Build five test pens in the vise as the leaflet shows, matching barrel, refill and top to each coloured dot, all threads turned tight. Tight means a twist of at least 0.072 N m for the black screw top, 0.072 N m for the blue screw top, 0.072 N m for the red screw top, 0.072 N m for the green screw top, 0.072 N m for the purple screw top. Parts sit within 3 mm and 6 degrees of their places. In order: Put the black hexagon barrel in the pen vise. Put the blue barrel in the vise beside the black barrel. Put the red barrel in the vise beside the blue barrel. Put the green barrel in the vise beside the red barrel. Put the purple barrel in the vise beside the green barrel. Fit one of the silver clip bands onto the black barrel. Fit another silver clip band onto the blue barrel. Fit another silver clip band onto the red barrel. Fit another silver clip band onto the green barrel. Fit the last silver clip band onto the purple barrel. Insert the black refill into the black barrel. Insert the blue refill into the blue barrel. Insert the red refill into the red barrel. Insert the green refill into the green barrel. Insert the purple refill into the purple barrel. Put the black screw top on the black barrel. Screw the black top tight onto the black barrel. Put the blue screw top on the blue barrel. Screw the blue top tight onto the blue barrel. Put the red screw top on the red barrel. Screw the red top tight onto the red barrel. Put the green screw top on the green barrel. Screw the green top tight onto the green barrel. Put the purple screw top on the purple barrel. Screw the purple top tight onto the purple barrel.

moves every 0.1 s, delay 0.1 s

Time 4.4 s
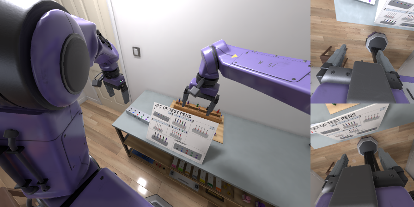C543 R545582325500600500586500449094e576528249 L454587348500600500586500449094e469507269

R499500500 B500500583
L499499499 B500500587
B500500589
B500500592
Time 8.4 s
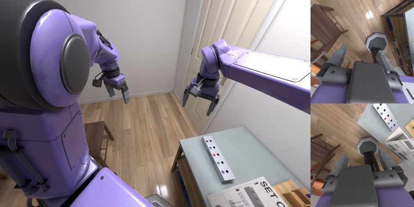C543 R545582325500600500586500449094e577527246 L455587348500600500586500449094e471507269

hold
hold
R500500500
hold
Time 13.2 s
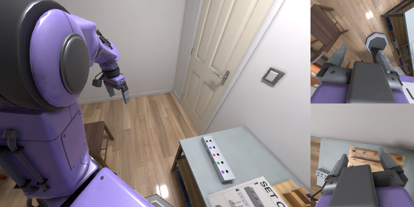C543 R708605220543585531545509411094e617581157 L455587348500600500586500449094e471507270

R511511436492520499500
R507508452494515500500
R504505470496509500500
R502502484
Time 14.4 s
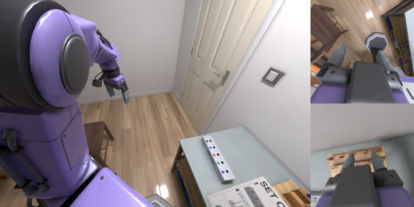C543 R713622197549587511522500402031e613586152 L455587348500600500586500449094e471507269

R499571500
R499570500
R499568500
R499558500
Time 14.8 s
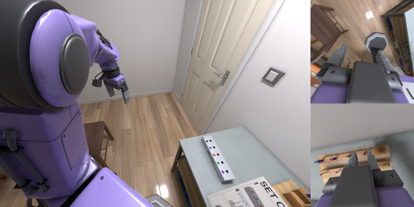C543 R713646197549587510522500402032e612586152 L455587348500600500586500449094e471507269

R499544500
R500526499
hold
hold
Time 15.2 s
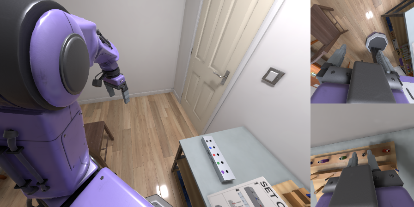C543 R713658197549587511522500402032e614585154 L455587348500600500586500449094e471507269

hold
hold
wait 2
R500509501
R500518501
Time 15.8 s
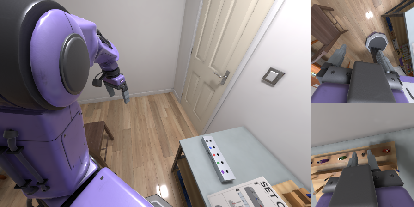C543 R713658197549587511522500402032e614585154 L455587348500600500586500449094e471507269

R500528501
R501531500
R501530500
R501525499
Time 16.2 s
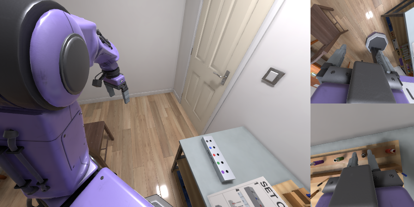C543 R713668197549587511522500402032e618583159 L455587348500600500586500449094e471507269

R500515500
hold
hold
hold
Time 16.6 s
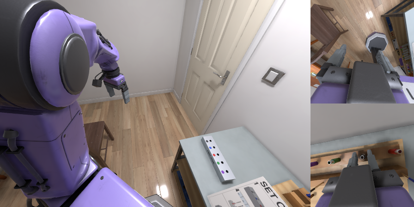C543 R713672197549586511522500402032e619583161 L455587348500600500586500449094e471507269

R500500500500500500468
hold
hold
hold
R500498500
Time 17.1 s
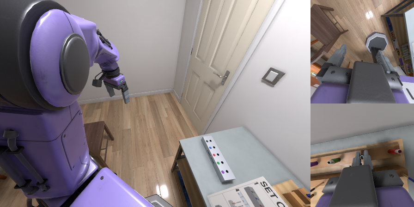C543 R713672197549587511522500402012e619582161 L455587348500600500586500449094e471507269

R500487500
R500472501
R499453501
R497440504
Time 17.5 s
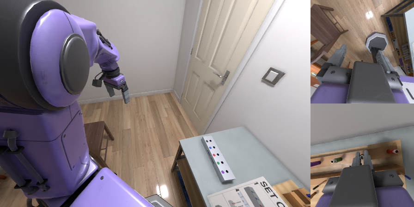C543 R713664197549587511522500402012e616584157 L455587348500600500586500449094e471507269

R491438514
R484444526500501500500
R476461542
R470477552
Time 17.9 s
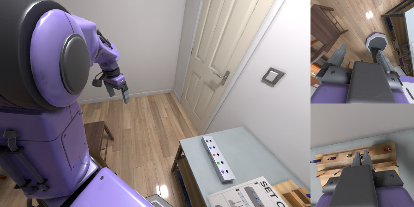C543 R709646204549586511521500402012e613586152 L455587348500600500586500449094e471507270

R466491559500501500500
R464497561500501500500
R464499561500501500500
R464500561500501500500
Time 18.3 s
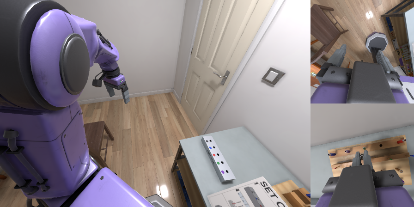C543 R697643224550586510520500402012e616583155 L455587348500600500586500449094e471507269

R464500561500501501500
R464501561500501501500
R464500560500501501500
R464500560500501500500
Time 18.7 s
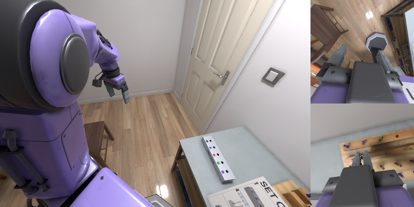C543 R685643244549586509518500402012e622579165 L455587348500600500586500449094e471507269

R463500559500501500500
R462500559500501500500
R460500558
R458500556500501500500
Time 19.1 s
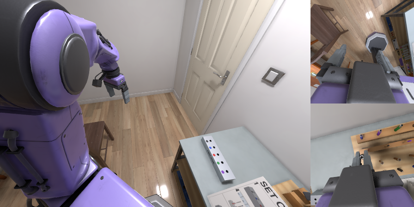C543 R673643264550586508517499401012e627573181 L455587348500600500586500449094e471507269

R456501555
R454500553501501500500
R452501552501501500500
R451501550e496490554
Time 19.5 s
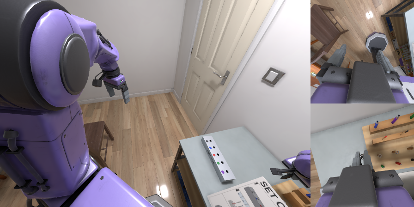C543 R658644282550586508516500401012e629567199 L455587348500600500586500449094e471507269

R450501550500501500500e492492557
R450501549e489495555
R450501550500501501500e485497556
R450501549
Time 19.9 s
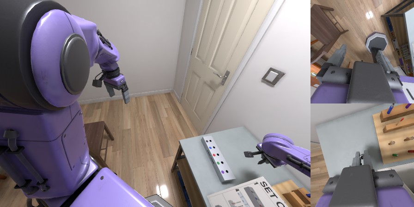C543 R641644298550586507514499401012e625565218 L455587348500600500586500449094e471507269

R450501550
R450501550501501500500e472500555
R450501550e469504553
R450501549e465507552
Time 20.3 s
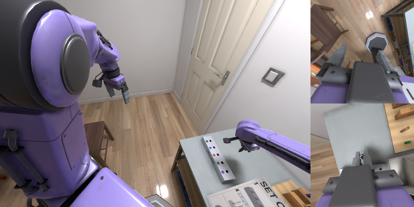C543 R625645315550587506513500401012e616565237 L455587348500600500586500449094e471507269

R451501549500501500500e461509549
R452504548e458514546
R456516543
R463529536501500500500
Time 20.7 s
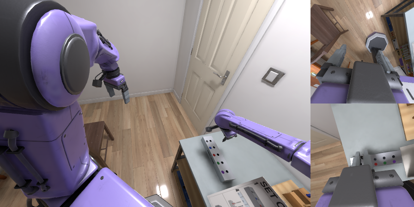C543 R609646331550587505511499401012e603569253 L455587348500600500586500449094e471507269

R476536523
R489534511
R498523503
hold
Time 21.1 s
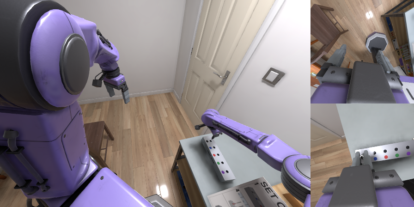C543 R602657337550587505511500401012e594577259 L455587348500600500586500449094e471507269

hold
hold
hold
R500509500e500509499
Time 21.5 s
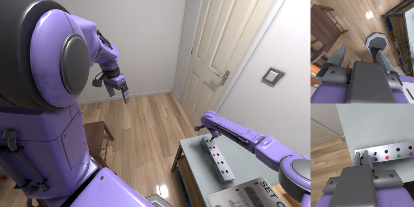C543 R603658337550587506512500401012e594577259 L455587348500600500586500449094e471507269

R501519500
R501530499
R500532500
R499530500
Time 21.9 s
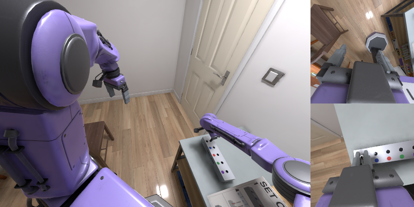C543 R602666337550587505512500401012e592583260 L455587348500600500586500449094e471507270

R501525500
R501517500
hold
hold
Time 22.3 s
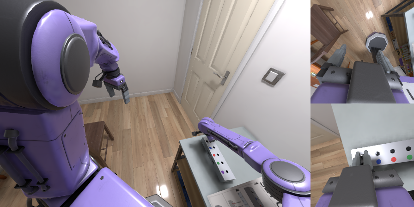C543 R603673337550586506512500401012e590587261 L455587348500600500586500449094e471507270

hold
hold
R501503500500500500520
hold
hold
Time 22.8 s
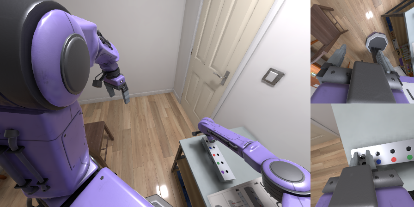C543 R603673337550587506512500401032e590587261 L455587348500600500586500449094e471507270

hold
R499497500
R499486500
R501472499e511483497
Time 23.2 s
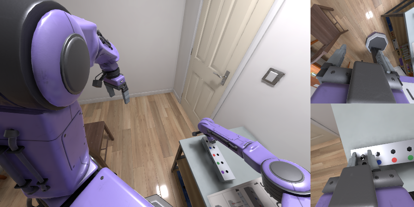C543 R602672337550587506512500401032e591587261 L455587348500600500586500449094e471507270

R509458494500497500500e525471488
R519453487500494501500e536466479 Le499501500
R532462476499489501500e546468467
R543478467499486502500e551477456
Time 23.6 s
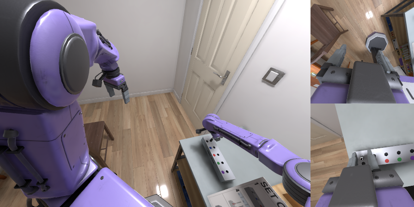C543 R607658334549587509517500402032e601576255 L455587348500600500586500449094e471507269

R551492461499483503500
R554498459499482503500
R554500459498482503500e542495441
R553501459498482503500
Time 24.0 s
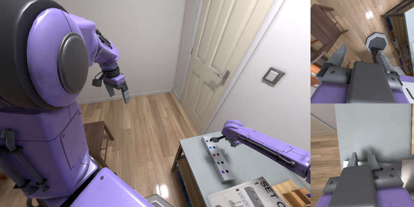C543 R624656321544588518537500407032e617571237 L455586348500600500586500449094e470507269

R552501459498482503500
R552501459499482502500
R552500459499482502500e520505443
R553501459498482502500e515507445 Le501500500
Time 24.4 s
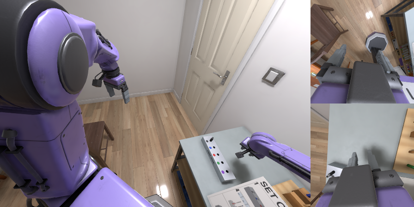C543 R642656307537590525556500417032e626572218 L455587348500600500586500449094e471507269

R553501459498482502500
R553501459498482502500
R552500459498482502500
R552500458498481502500
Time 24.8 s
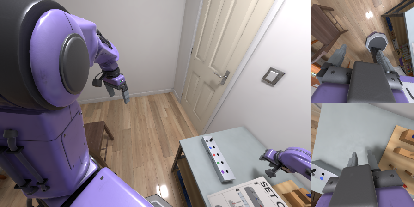C543 R659657294529591529572500430032e629574201 L455587348500600500586500449094e471507269

R553501458498481502500
R553501458497481501500e500509476
R553501458497482501500
R552501458497482501500
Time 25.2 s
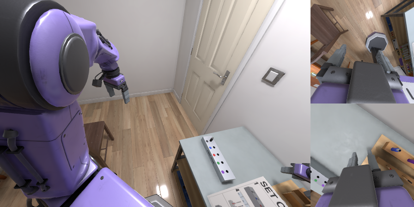C543 R677657280520593532585500447032e629576193 L455586348500600500586500449094e471507269

R552501459498482501500
R549501461498482501500
R540507468498485500500
R527511478498490500500
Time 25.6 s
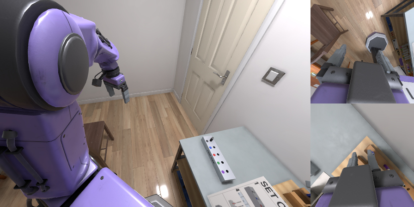C543 R694657266512594533594500465032e629579194 L455586348500600500586500449094e471507269

R514511488499494500500
hold
hold
hold
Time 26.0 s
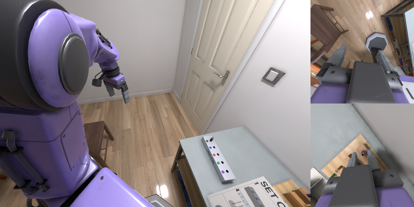C543 R697660263510594533595500470032e629581196 L455586348500600500586500449094e471507269

hold
hold
R501512500
R500524500
R500533500
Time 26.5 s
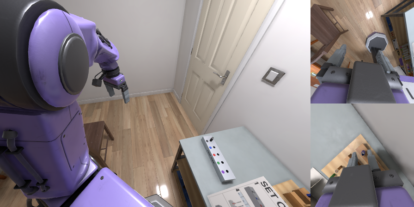C543 R697661263510594533595500470032e629582198 L455586348500600500586500449094e471507269

R500532500
R500522500
hold
hold
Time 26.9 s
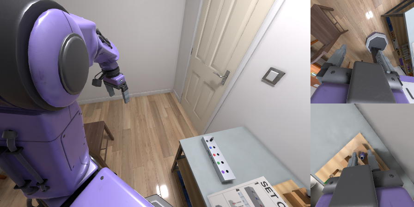C543 R697671263510594533595500470032e628586201 L455586348500600500586500449094e471507269

hold
hold
hold
R500500500500501500468
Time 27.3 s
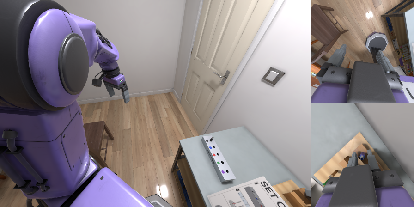C543 R697671263510594533595500470032e628586201 L455586348500600500586500449094e471507269

hold
hold
hold
R500492500
